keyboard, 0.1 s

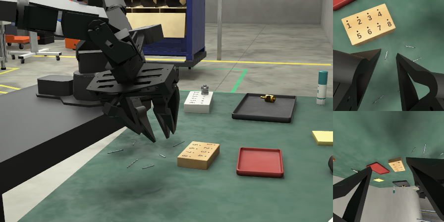R -21 226 746, 39 85 35, -84 17 51, 66. L -19 297 915, 33 86 -39, -83 7 -55, 30. Camera 1162, 0 26 97, 100 1 0

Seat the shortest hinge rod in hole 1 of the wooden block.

L> f4
